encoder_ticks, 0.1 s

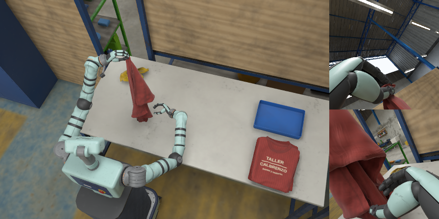R joints 43 36 -17 69 137 -79 33, 547 -133 1124, -40 88 -26, 91 41 0, 31, tips 13 17 105, 18 61 105, 4 61 106. L joints 100 20 0 59 92 -60 -1, 556 -30 1636, 43 -82 -37, -17 33 -93, 0, tips 15 -34 103, 17 -48 105, 4 -46 104. Torso joints 356. Base. Camera -344 -700 2877, 45 25 -86, 34 -94 -9
2542,2453,1852,2836,3602,1149,2422,31,13,17,105,18,61,105,4,61,106,3187,2275,2043,2718,3094,1367,2039,0,15,-34,103,17,-48,105,4,-46,104,356,0,0,2048

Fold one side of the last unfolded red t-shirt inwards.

2569,2426,1844,2778,3629,1108,2401,39,13,14,104,18,66,105,4,66,105,3187,2275,2043,2718,3095,1367,2038,0,14,-46,99,17,-37,101,3,-44,103,357,0,0,2048
